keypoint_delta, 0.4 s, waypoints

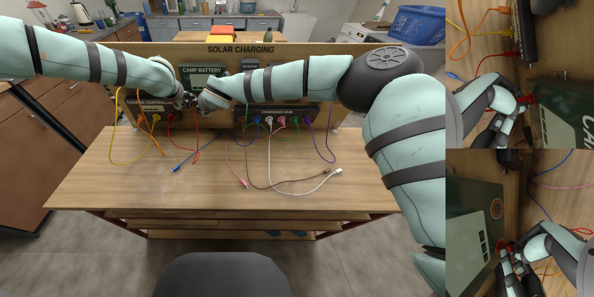R -105 314 487, -69 13 71, 17 99 -1, 0, tips 13 33 104, 15 47 106, 5 37 59. L -113 312 506, 59 36 72, 49 -87 3, 3, tips 14 -29 104, 13 -52 105, 6 -38 53. Base. Head 0 42. Camera 504, 0 76 65, 100 0 0

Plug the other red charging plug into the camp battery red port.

R499498512502500500502500500t501516494i501481492m500500497 L500498502498504500502496500t503477490i505525488m500500500 B500499500
